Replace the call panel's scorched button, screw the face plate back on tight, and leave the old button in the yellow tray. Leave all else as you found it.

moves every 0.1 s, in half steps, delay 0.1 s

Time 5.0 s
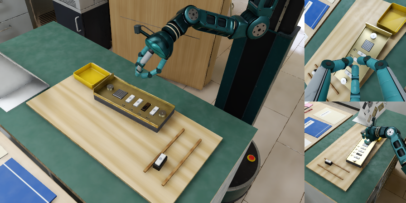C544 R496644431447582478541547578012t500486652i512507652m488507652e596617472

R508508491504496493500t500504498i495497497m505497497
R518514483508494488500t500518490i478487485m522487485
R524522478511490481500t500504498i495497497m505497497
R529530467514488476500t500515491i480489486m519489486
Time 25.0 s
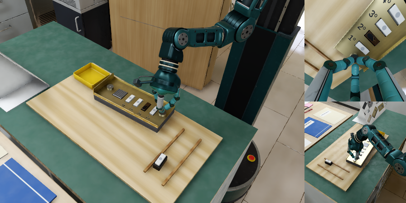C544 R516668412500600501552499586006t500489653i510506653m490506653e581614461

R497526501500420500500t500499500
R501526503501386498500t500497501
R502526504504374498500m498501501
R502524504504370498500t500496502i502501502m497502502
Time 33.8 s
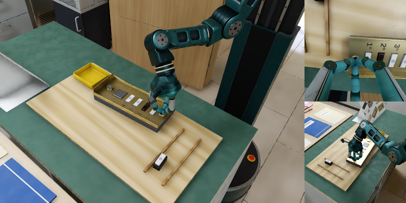C544 R516668411499600500455499589003t500490652i509505652m492505652e569609457

R503470499498622499500i502501501m498501501
R506476499497592501500t500501499i500500499m500500499
R504488498499544502500i499499499
hold
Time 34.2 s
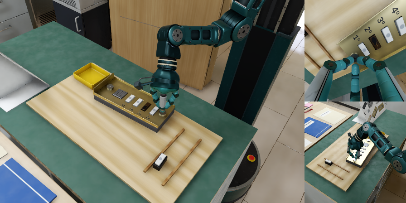C544 R516663412500600500523500597008t500488653i511506653m490506653e577613460

R497502498500500500500m501500499
hold
R500518500500532500500
R500538500500578500500
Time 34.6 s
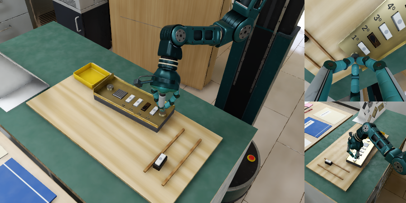C544 R516664411500600500526500597006t500488653i510506653m490506652e578613461

R500544500499554502500
R498532499499476502500
R502530501501412498500
R502530501502382497500m499501501
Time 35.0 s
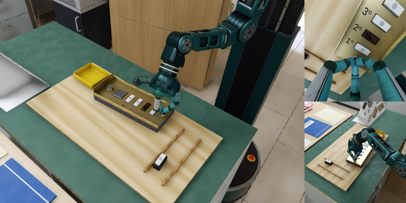C544 R515668411499600500538501593003t500490652i508505651m491505651e578613460

R501528503502372497500
R502528504502370497500t500497502i503502502m498501502
R502520504501408498500i504502502
R503500507502500497500t500496503m497502503
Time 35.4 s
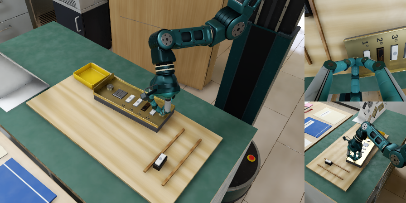C544 R515668410499600499455500589001t500491651i507504651m492505651e566607456

R501484506502582497500i505503503
R502476504501620498500t500496502
R504484501500624500500t500500499i499500500m499500500
R504512501500622500500t500501499m501500499
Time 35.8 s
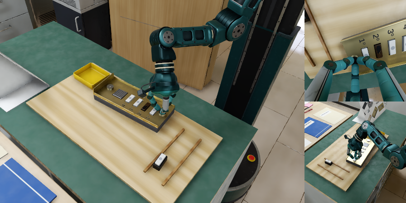C544 R515665411500600500507500600010t500487654i512507654m489506654e576612460

R502532497499598502500t500502499i498499499
R499534497499518502500
R500528500502438501500
R501528503503392499500
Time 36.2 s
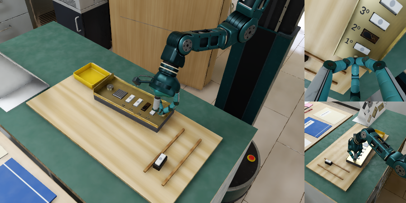C544 R516668411500600499552501585004t500489653i509505652m491505652e580613461

R501528503501376498500
R501528503502370497500i504502503m497502503
R501526503502376497500
R501510503501450496500i505503504m496502504
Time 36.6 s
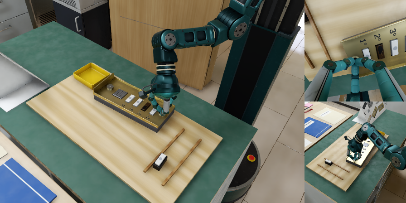C544 R516668411498600500465500594001t500489652i507504651m492504650e566608456

R499490504499544497500t500499501i506503504m495503504
R499478504501606498500i506504504
R503476502500624500500m498501501
R506496499498624499500i499500499m501499499
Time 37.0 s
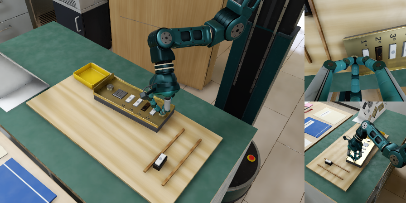C544 R515666411500600501496499600009t500488653i512507654m488507654e575612459

R506524499499618502500i498499498
R501536498499560502500i498499498
R499532497499474502500
R500530500501410498500t500499500
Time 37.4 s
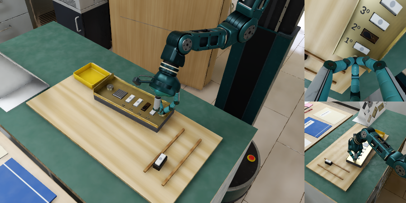C544 R515668411499600499552501585004t500490652i509505652m491505652e580613461

R501530503503382499500t500498501
R501528503504374498500
R502528504504370498500t500497502i502501502
R502520504502406497500m497502502
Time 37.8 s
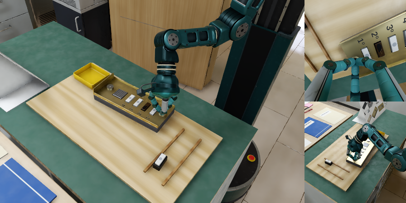C544 R515668410498600500475500597002t500491651i508505651m492504651e568609457

R503500507501498496500t500496503i503502503m496502503
R503484507502580497500t500495503
R502476504501618498500i503502502m496502502
R504484501500624500500t500499500i501500500m499500500
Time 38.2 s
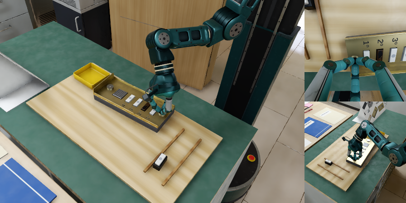C544 R515666411500600501485499599008t500487654i510506654m489506653e573611459

R506512499497622501500t500502499i499500499m501499499
R502532497499598502500
R499534497499518502500
R500528500500438500500
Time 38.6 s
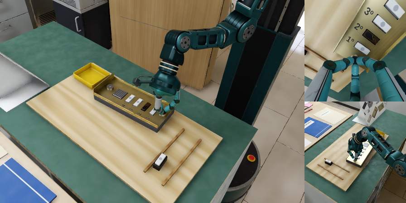C544 R515668411500600500556500583005t500489653i509505652m490506652e580613461

R501528503501392498500
R501528503501376498500
R501528503502370497500i504502502
R501526503502376497500i504503503m497502503
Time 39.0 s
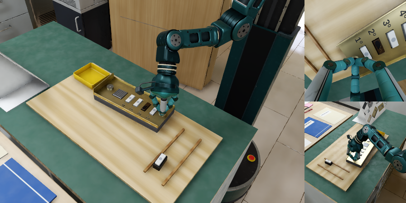C544 R515668411499600499486501599002t500489652i507504651m492504650e570610458

R501510503502450497500i505503503
R499490504502546497500i506503504m496502504
R499478504501608498500m495503504
R503476502498624499500m497502502
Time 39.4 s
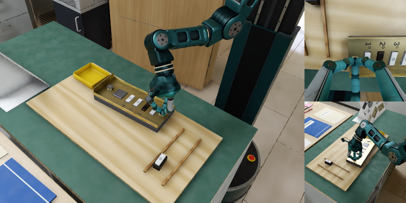C544 R515667411500600501475499597008t500488653i511506653m490506653e571611458

R507496500497622501500i499499499m500500499
R506524499499618502500m502499499
R501536496499560502500m502499499
R498532496499474502500i499499499
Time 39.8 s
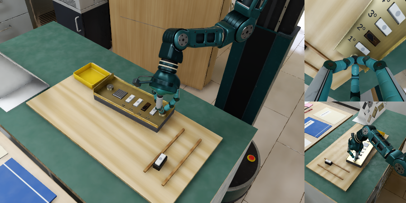C544 R516668412500600500554500584007t500489653i511507653m490506653e581614461

R500530500501410498500
R502530501503382499500i497498499m498501501
R502528501504372498500t500497502
R501528503502370497500i497498499m497502502
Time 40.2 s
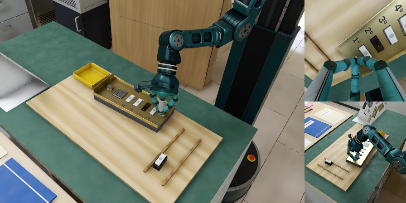C544 R515668411498600499497501600004t500491651i511506653m492504651e572610458

R502520504502406497500t500496502m496502502
R504500505502498497500t500495503m496502503
R506484506502580497500t500494503m495503503
R505474503499620497500t500495503
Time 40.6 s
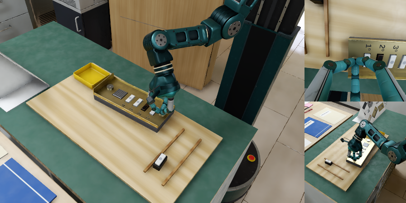C544 R515668411499600500464499593005t500489652i509505652m490506652e570610458

R504472501498608499500t500499500i501500500m499500500
R504484498497562501500t500502499m502499499
Rt500503499
R498502499t500502499
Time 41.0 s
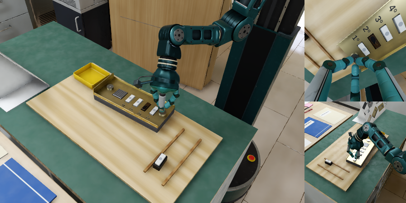C544 R516663411500600499523501597007t500487653i509505652m489506653e577613460

hold
R499508502501518498500
R503526502503562499500
R504540501503572499500
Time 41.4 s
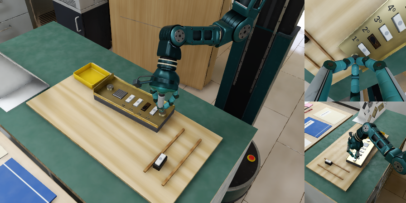C544 R515665411501600500532500595006t500489652i509505652m490506653e579613461

R503536499500508500500
R500526500500432500500
R501528503503388499500
R501528503503374499500t500498502i501501502
